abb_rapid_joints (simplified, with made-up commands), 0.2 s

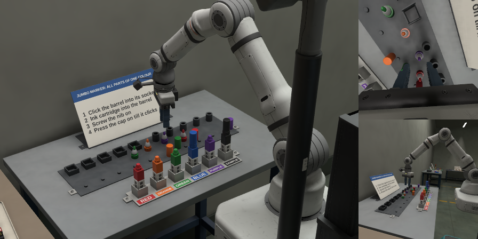R joints -9 36 96 0 47 -64, 618 87 88, 0 0 -100, 96 -29 0, 35. Torso joints 490. Base. Camera -820 907 1036, 74 -45 -49, -52 -85 -1
MoveAbsJ [-8.8,36.3,96.5,0.0,47.3,-64.3], v10, fine, tool0;
g_MoveTo 34.9;
Set_torso [489.9];
Set_base [0.0,0.0,0.0];

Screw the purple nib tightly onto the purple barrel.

MoveAbsJ [-8.8,38.3,96.3,-0.1,45.1,-64.2], v100, fine, tool0;
Set_base [0.1,0.0,0.0];
